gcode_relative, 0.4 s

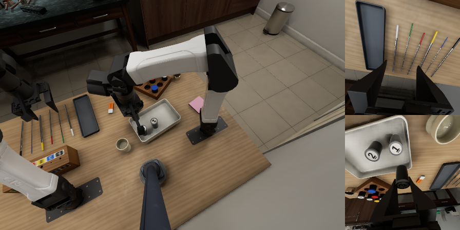R 233 -28 109, 35 5 -93, -12 99 0, 31. L 397 293 110, 5 -1 -100, 0 100 -1, 75. Camera -102 -31 627, 43 -23 -87, -47 -88 0

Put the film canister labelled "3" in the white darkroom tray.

T1 G91 G1 X3.3 Y5.7 Z-50.9 A0.9 B-0.5 C0.0 S27.9
